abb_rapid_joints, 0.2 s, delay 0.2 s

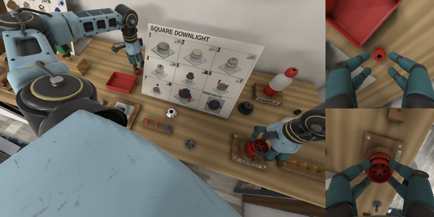R joints 68 41 -75 113 -106 96 29, 418 -121 844, 0 1 -100, -77 -64 -1, 34, tips 20 -25 130, 19 25 130, -19 24 130, -19 -24 130. L joints 68 88 -80 92 -91 78 75, 406 517 824, 0 0 -100, 33 94 0, 35, tips 18 26 131, 19 -26 131, -19 -26 131, -19 26 131. Torso joints 630. Base. Head 43 60. Camera 101 47 1313, 36 34 -87, 68 -73 0
T_ROB_R: MoveAbsJ [67.7,41.2,-75.2,113.0,-105.6,95.7,28.7], vmax, fine, tool0;
T_ROB_R: g_MoveTo 33.7;
T_ROB_R: Set_thumb [19.9,-25.1,129.9];
T_ROB_R: Set_index [18.6,24.8,130.2];
T_ROB_R: Set_middle [-18.6,23.7,130.1];
T_ROB_R: Set_ring [-18.6,-24.4,130.1];
T_ROB_L: MoveAbsJ [67.9,88.1,-79.8,92.3,-91.3,78.1,75.0], vmax, fine, tool0;
T_ROB_L: g_MoveTo 35.4;
T_ROB_L: Set_thumb [18.2,25.5,130.9];
T_ROB_L: Set_index [18.6,-26.0,131.0];
T_ROB_L: Set_middle [-18.6,-25.6,131.3];
T_ROB_L: Set_ring [-18.6,25.6,131.2];
Set_torso [630.3];
Set_base [0.0,0.0,0.0];
Set_head [42.9,60.2];

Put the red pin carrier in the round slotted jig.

T_ROB_R: MoveAbsJ [67.5,41.2,-75.6,113.2,-106.5,95.2,28.5], vmax, fine, tool0;
T_ROB_R: g_MoveTo 19.2;
T_ROB_R: Set_thumb [18.9,-13.2,126.9];
T_ROB_R: Set_index [18.6,5.8,124.2];
T_ROB_R: Set_middle [-18.6,5.8,124.1];
T_ROB_R: Set_ring [-18.6,-6.4,124.1];
T_ROB_L: MoveAbsJ [67.8,88.2,-79.8,92.3,-91.3,78.1,75.0], vmax, fine, tool0;
T_ROB_L: g_MoveTo 35.3;
T_ROB_L: Set_thumb [18.2,25.7,131.0];
T_ROB_L: Set_index [18.6,-25.3,131.2];
T_ROB_L: Set_middle [-18.6,-25.8,131.3];
T_ROB_L: Set_ring [-18.6,25.9,131.2];
Set_base [0.0,0.1,0.0];
Set_head [42.8,60.2];
